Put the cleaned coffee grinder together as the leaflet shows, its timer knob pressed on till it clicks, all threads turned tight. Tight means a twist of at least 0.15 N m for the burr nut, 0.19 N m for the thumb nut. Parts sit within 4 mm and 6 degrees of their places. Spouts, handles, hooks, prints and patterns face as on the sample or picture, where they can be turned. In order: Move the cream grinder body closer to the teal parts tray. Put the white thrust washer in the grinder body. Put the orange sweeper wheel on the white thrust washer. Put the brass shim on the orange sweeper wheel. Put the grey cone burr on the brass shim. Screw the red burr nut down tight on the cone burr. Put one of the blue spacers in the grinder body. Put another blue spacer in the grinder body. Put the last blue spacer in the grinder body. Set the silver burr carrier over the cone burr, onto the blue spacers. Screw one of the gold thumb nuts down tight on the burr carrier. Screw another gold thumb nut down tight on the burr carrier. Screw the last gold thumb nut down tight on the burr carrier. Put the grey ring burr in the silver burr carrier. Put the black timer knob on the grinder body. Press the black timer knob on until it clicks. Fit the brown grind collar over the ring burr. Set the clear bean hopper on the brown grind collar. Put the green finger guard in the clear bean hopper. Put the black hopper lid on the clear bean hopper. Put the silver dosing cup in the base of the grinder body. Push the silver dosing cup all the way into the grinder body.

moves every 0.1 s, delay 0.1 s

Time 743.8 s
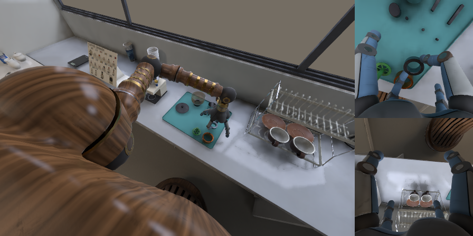C555 R643585229500600500470500595195t500390679i609500679m500609679r391500679e637543129 L564676358500600500576500565051t500535678i616500677m500464678r384500677e465582384

hold
L498492500
L497483501
L491472506500498500500
L484465512500497500500
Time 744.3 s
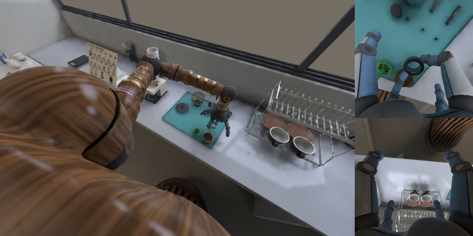C555 R643585229500600500470500595195t500390679i609500679m500609679r391500679e636543129 L563671358500600500576500565051t500535678i616500677m500464678r384500677e463578384

L476464519500495500500e473476504
L469468524500493500500
L464473529500493500500
L462480531499493501500
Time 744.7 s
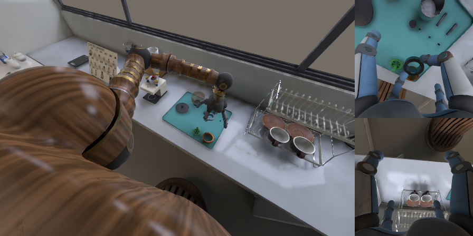C555 R643585229500600500470500595195t500390679i609500679m500609679r391500679e637543129 L552656368501600500570499571051t500535678i616500677m500464678r384500677e447569385

L461484531499493501500e462488496
L460486532500493500500e463487494
L460487532500493500500e461492492
L459488532500492500500e465492491
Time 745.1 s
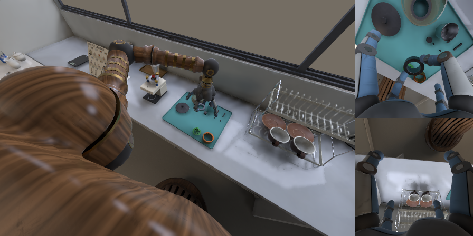C555 R643585229500600500470500595195t500390679i609500679m500609679r391500679e637543129 L535649382500600500562500579051t500535678i616500677m500464678r384500677e429565382

L459488533501492501500e467490491
L460487533501493501500e469491491
L460487532500493500500e471493489
L460487532500493500500e474494489
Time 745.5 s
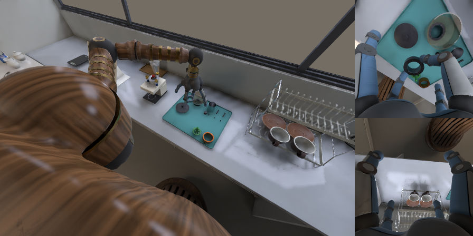C555 R643585229500600500470500595195t500390679i609500679m500609679r391500679e637542129 L518644397500600500552500585051t500535678i616500677m500464678r384500677e414561377

L460488531500493500500e476495489
L460488532500492501500e478493489
L460488532501492501500e481492490
L461487531501493500500e482494490
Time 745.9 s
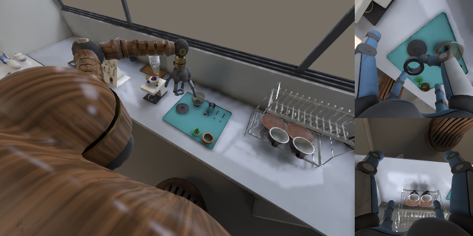C555 R643585229500600500470500595195t500390679i609500679m500609679r391500679e637542129 L500639411500600499542500591051t500535678i616500677m500464678r384500677e403558372

L461486532500493500500e485492491
L460489532500493500500e486495491
L460487532501493501500m499521491e488495492
L460486532501493501500e491495494
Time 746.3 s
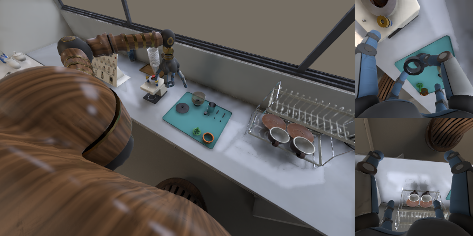C555 R644585229500600500470500595195t500390679i609500679m500609679r391500679e637542129 L483634426501600499532500595051t500535678i616500677m500464678r384500677e396556367

L460488531500493501500e493496495
L461490531500493500500e496497497
L460493532501493500500e498496498
L461497531501494501500
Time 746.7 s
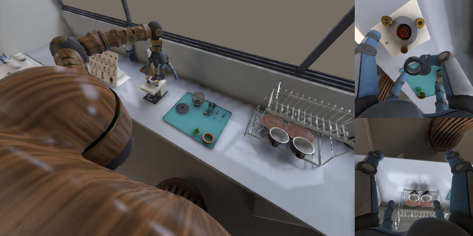C555 R644586229500600500470500595195t500390679i609500679m500609679r391500679e637543129 L465630441501600499521501598051t500535678i616500677m500464678r384500677e393555365

L469504525
L478511517501499500500
L488513508
L496508502
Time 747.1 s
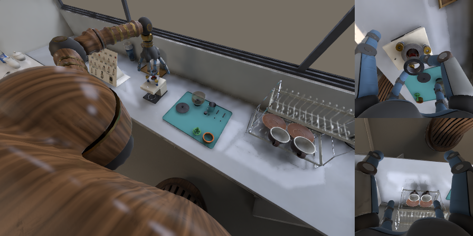C555 R644584229500600500470500595195t500390679i609500679m500609679r391500679e638542129 L453633451501600499517501599051t500535678i616500677m500464678r384500677e393557365

L500503499501500501500e503498502
hold
hold
hold
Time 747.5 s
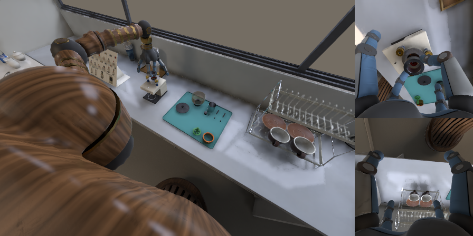C555 R644585229500600500470500595195t500390679i609500679m500609679r391500679e637542129 L452635451500600500517500599051t500535678i616500677m500464678r384500677e393557365

hold
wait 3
L501497499
hold
hold
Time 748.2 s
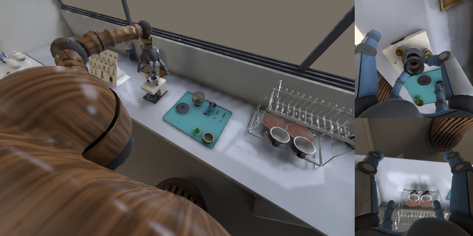C555 R644584229500600500470500595195t500390679i609500679m500609679r391500679e638542129 L453634452500600500517500599051t500535678i616500677m500464678r384500677e394557365

hold
L499500498
L499502498
L499503498
L499503499
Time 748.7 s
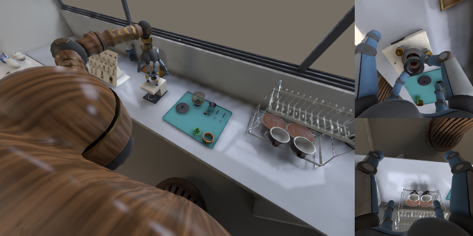C555 R644584229500600500470500595195t500390679i609500679m500609679r391500679e637542129 L453635451500600500517500599051t500535678i616500677m500464678r384500677e393558365

L499503499
L500503498
L500503498
L500503499
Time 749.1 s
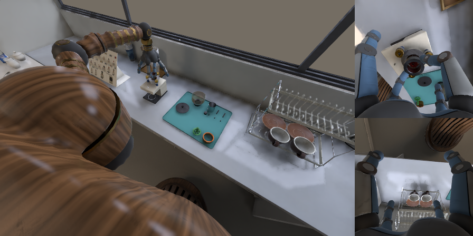C555 R644584229500600500470500595195t500390679i609500679m500609679r391500679e637542129 L452637451500600500517500599051t500535678i616500677m500464678r384500677e393559365

L500504499
L500504498
L500503498
L500503499
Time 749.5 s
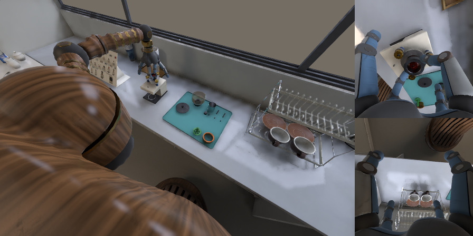C555 R644584229500600500470500595195t500390679i609500679m500609679r391500679e637542129 L452640451500600500517500599051t500535678i616500677m500464678r384500677e393560365

L500503499
L499503499t500487495m501521491
L499503499
L500503499
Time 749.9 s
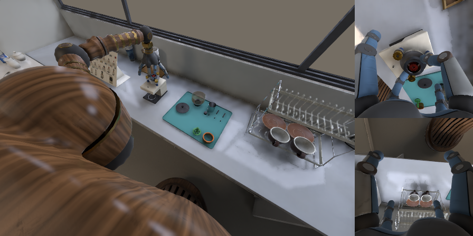C555 R644584229500600500470500595195t500390679i609500679m500609679r391500679e637542129 L452642451500600500517500599051t500535679i616500677m500464678r384500677e393562365

L500504499
L500504499
L500502498
L500498499
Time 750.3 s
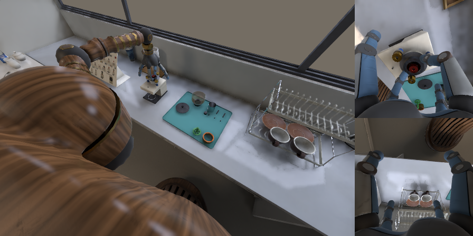C555 R644585229500600500470500595195t500390679i609500679m500609679r391500679e638542129 L452643452500600500517500599051t500535679i616500677m501464678r384500677e393563366

L500498499
hold
hold
hold
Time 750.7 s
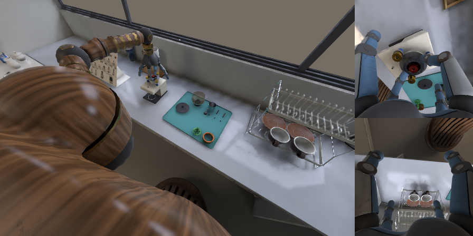C555 R644584229500600500470500595195t500390679i609500679m500609679r391500679e638542129 L452643451500600500517500599051t500535679i616500677m501464678r384500677e394563366

hold
L501499499t500493497m499511496
Lt500499500m500501500
Lt500501500m500499500
Lt500502500m500499500
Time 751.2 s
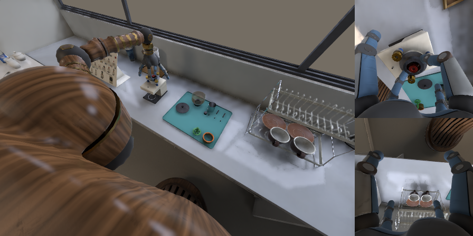C555 R644584229500600500470500595195t500390679i609500679m500609679r391500679e638542129 L453643452500600500517500599054t500535679i616500677m501462679r384500677e394563366

Lt500503499m500499499
Lt500502500
Lt500502500
L500499499t500502501
L500497499t500503501
L500493499
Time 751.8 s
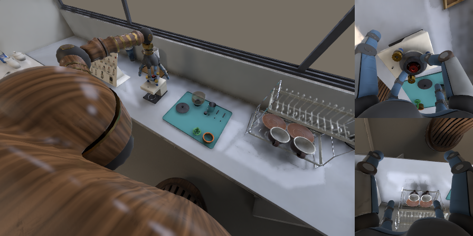C555 R644584229500600500470500595195t500390679i609500679m500609679r391500679e638542129 L453643452500600500517500599056t500537678i616500677m501461678r384500677e394563366

L500488499t500503501
L500483498
L500480498i509500496m500501500r491500496
L499478499i517500491m499500501r483500491
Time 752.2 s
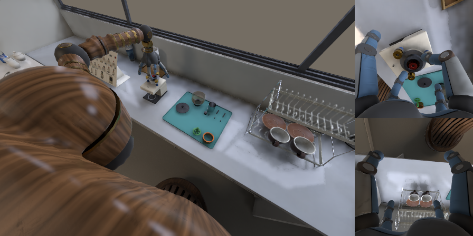C555 R644585229500600500470500595195t500390679i609500679m500609679r391500679e637542129 L453638451500600500517500599059t500540679i616500677m501461678r384500677e393560365

L499481499i517500490r483500490e503488502
L499487499i513500491r486500491
L500493499i511500491r488500491
Li511500491r490500491
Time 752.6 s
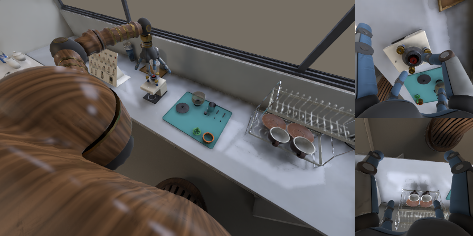C555 R644585229500600500470500595195t500390679i609500679m500609679r391500679e638543129 L453631452500600500517500599059t500540679i636500666m500461679r364500666e393556365

Lr493500494
Li505500496r495500496
hold
hold
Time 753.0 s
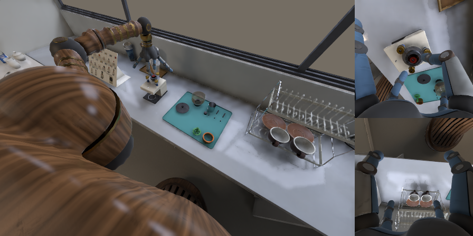C555 R644585229500600500470500595195t500390679i609500679m500609679r391500679e638543129 L453631451500600500517500599059t500540679i645500658m500461679r354500658e393556365

hold
L499499498
hold
L499499499
L499499499
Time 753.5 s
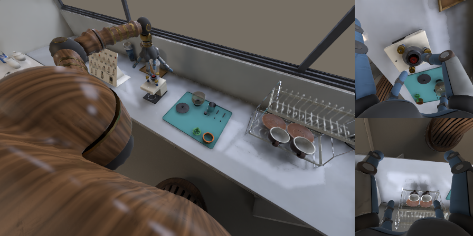C555 R644585229500600500470500595195t500390679i609500679m500609679r391500679e638543129 L452631451500600500517500599059t500540679i646500658m500461679r355500658e393556365

hold
Lm500499500
Lt500510503i495500504m500490503r504500503
Lt500531506i484500512m500467506r516500511
Lt500554503i472500518m500446503r527500517
Lt500552497i471500516m500444496r523500512
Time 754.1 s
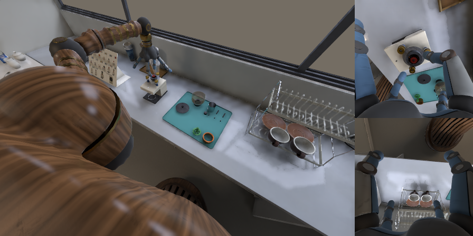C555 R644585229500600500470500595195t500390679i609500679m500609679r391500679e638543129 L452631451500600500517500599104t500562685i635500666m500439685r369500669e393556365

Lt500536493i479500509m500462493r514500505
Lt500517495i490500504m500481495r508500501
hold
hold
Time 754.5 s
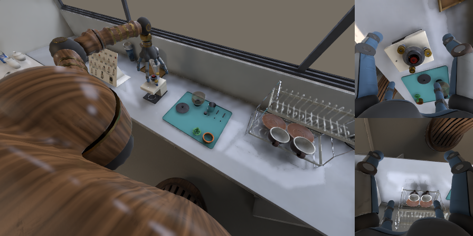C555 R644585229500600500470500595195t500390679i609500679m500609679r391500679e638543129 L452631451500600500517500599195t500609679i610500678m500391679r390500679e393556365

hold
L506500495t500494500i497500500m500503500r502500500
L514502490t500488500i491500500m500509500r508500500
L526505484t500488500i488500500m500512500r511500500
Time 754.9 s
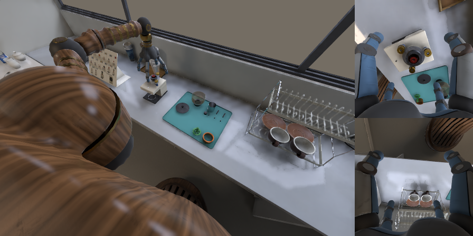C555 R644585229500600500470500595195t500390679i609500679m500609679r391500679e638543129 L454631450500600500517500599194t500606679i608500679m500393679r392500679e393557365

L536507479t500491500i489500500m500511500r511500500e508501505
L543508475501499499500t500495500i489500500m500511500r511500500e510502507
L545508473t500496500i489500500m500511500r511500500e510506507
L545508472t500496500i489500500m500511500r511500500e514506509
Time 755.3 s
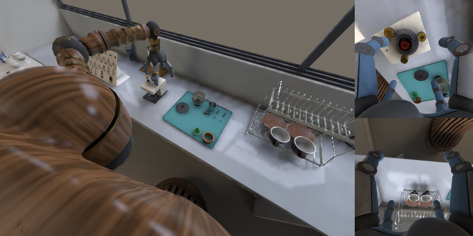C555 R644584229500600500470500595195t500390679i609500679m500609679r391500679e637542129 L471634441500600501516499599166t500594679i592500679m500408679r408500679e396558368

L545510472500499499500t500494500i489500500m500511500r511500500e516506510
L546510472t500492500i489500500m500511500r511500500e517507510
L546508473500499498500t500492500i489500500m500511500r511500500e519506511
L546509473t500491500i489500500m500511500r511500500e522507512
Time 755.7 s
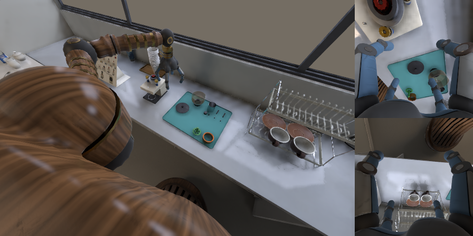C555 R644584229500600500470500595195t500390679i609500679m500609679r391500679e637542129 L491639429501600502515498599144t500585679i578500679m500422679r421500679e404560372

L545508473500500499500t500491500i488500500m500511500r511500500e524506512
L545509473501499499500t500491500i488500500m500512500r512500500e526508512
L545509473t500491500i488500500m500512500r512500500e528509512
L545509473t500490500i488500500m500512500r512500500e530507512
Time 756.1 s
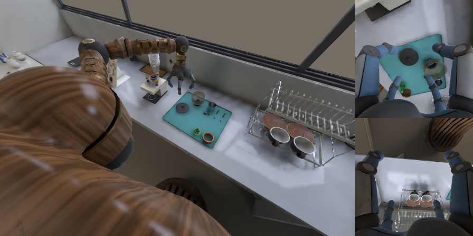C555 R643585229500600500470500595195t500390679i609500679m500609679r391500679e637543129 L512644417502600503513497599119t500574679i564500679m500436679r435500679e415564377

L545510473500500498500t500489500i487500500m500513500r513500500e531508511
L545509473500499498500t500488500i487500500m500513500r513500500e535508511
L544510473501499499500t500488500i487500500m500513500r513500500e537509510
L543514474501499499500t500487500i487500500m500513500r513500500e539512509
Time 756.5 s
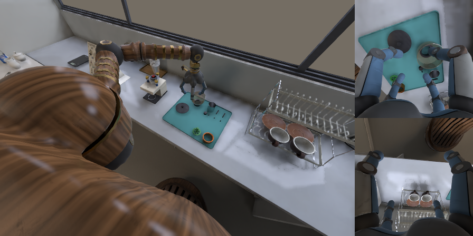C555 R643584229500600500470500595195t500390679i609500679m500609679r391500679e637542129 L532648406504600503512496599088t500559679i548500679m500451679r451500679e430566382

L542517475t500487499i487500499m500513499r513500499e539513507
L538526477t500487499i487500499m500513499r514500499e535520504
L533531480501500498500t500488500i487500500m500513500r513500500e532521502
L522534485t500489500i490500500m500510500r510500500e523522500
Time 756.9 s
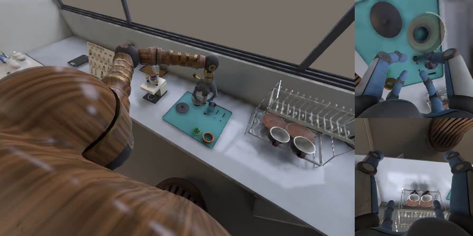C555 R643585229500600500470500595195t500390679i609500679m500609679r391500679e637543129 L551658395504600504511496599056t500542679i533500679m500467679r467500679e446574385

L511531492t500489500i495500500m500505500e514519499
L504521497t500488500i497500500m500503500
L499512498t500499499i495500498m500505498r505500498
L498504499t500496497i488500495m500512495r511500495
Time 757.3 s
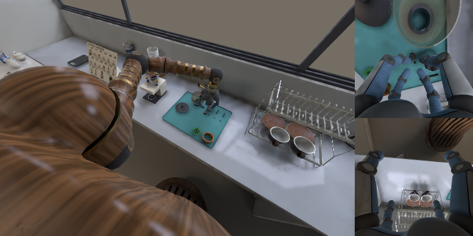C555 R643584229500600500470500595195t500390679i609500679m500609679r391500679e637542129 L556669392505600504511495599034t500528679i525500679m500475679r475500679e450579384

Lt500499500i500499500m500501500r500500499
L499499500t500494499i495500498m500505498r505500498
Lt500490496i490500494m500510494r510500495
Lt500487494i483500490m500517490r517500491
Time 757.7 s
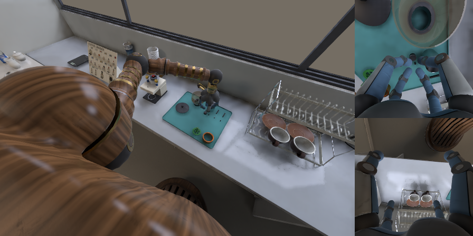C555 R643584229500600500470500595195t500390679i609500679m500609679r391500679e637542129 L556670392505600505511495599023t500525677i518500676m500482676r481500676e450579384

Lt500504503i508500504m500492504r492500504
L498499501t500507505i514499507m500486507
L497499501
hold
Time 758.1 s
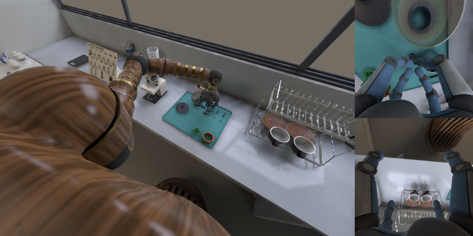C555 R643584229500600500470500595195t500390679i609500679m500609679r391500679e637542129 L556670392505600505511495599026t500524678i521500678m500478678r479500678e449579384

Lr498500501
L499500500
hold
L499503500
L498508500500499500500
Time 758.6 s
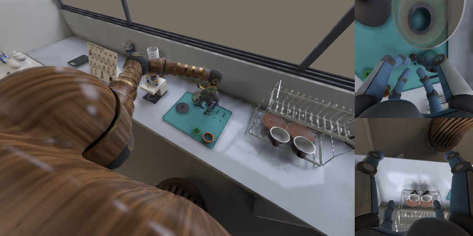C555 R643584229500600500470500595195t500390679i609500679m500609679r391500679e637542129 L556670392505600505511495599030t500525679i524500679m500475679r476500679e450580384

L498516500
L499523499
L499523499
L499516500
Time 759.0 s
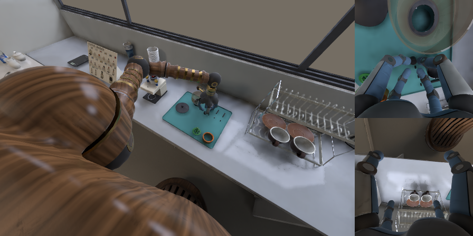C555 R643584229500600500470500595195t500390679i609500679m500609679r391500679e637542129 L556678392505600504510495599030t500525679i524500679m500475679r476500679e451585383

L499511499e504504499
L499508499
L499505500
hold
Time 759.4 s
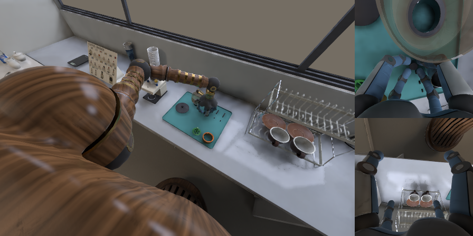C555 R643585229500600500470500595195t500390679i609500679m500609679r391500679e637543129 L556684392505600505510495599030t500525679i524500679m500475679r476500679e451587383

hold
Lt500498500i498500500m500503500r503500500
Lt500495500i496500500m500505500r505500500
Li495500500m500505500r505500500
Lt500495500i495500500m500506500r506500500
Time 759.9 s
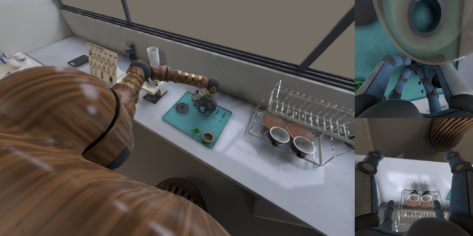C555 R643585229500600500470500595195t500390679i609500679m500609679r391500679e637542129 L556684392505600505510495599024t500521679i522500679m500478679r479500679e451587383

Lt500499499i499500499m500502499r502500499
Lt500495497i492500495m500508495r509500495
Lt500491494i486500492m500515491r515500491
Lt500488494i483500491m500518490r518500490
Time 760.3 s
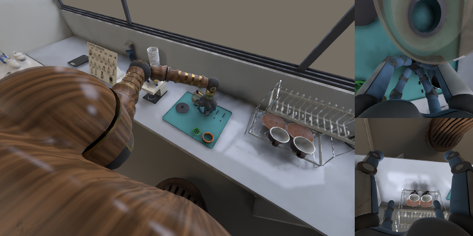C555 R643585229500600500470500595195t500390679i609500679m500609679r391500679e637542129 L556684392505600505510495599021t500520678i521500678m500480679r481500679e451587383

Lt500489494i483500491
hold
hold
L498497499
L498493500
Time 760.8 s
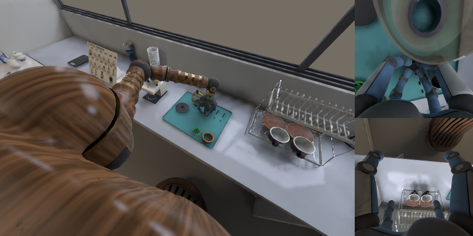C555 R643585229500600500470500595195t500390679i609500679m500609679r391500679e637542129 L556684392505600505510495599019t500519678i520500678m500481678r481500679e451587383

L499489500
L499487499
L499486499
L498487500
